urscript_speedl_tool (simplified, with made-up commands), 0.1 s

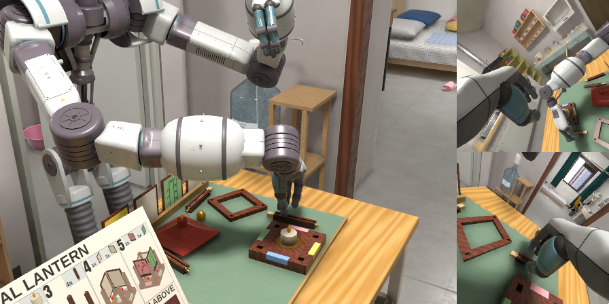R 145 671 1154, 3 100 7, 43 -7 90, 26, tips 22 35 153, 33 81 155, 9 81 155. L 103 296 1265, 18 91 -36, 12 34 93, 29, tips 21 -34 153, 33 -82 155, 9 -83 154. Base. Camera 734, 0 41 91, 100 1 0

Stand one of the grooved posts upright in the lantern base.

right: speedl(in_tool([0.000, 0.000, 0.022, 0.00, 0.00, 0.00]), a=5)
right: rq_move(200)
right: set_thumb([0.000, 0.000, 0.000])
right: set_index([0.000, 0.000, 0.000])
right: set_middle([0.000, 0.000, 0.000])
left: speedl(in_tool([0.000, 0.000, 0.000, 0.00, 0.00, 0.00]), a=5)
left: rq_move(192)
left: set_thumb([0.000, 0.000, 0.000])
left: set_index([0.000, 0.000, 0.000])
left: set_middle([0.000, 0.000, 0.000])
set_base([0.000, 0.000, 0.00])
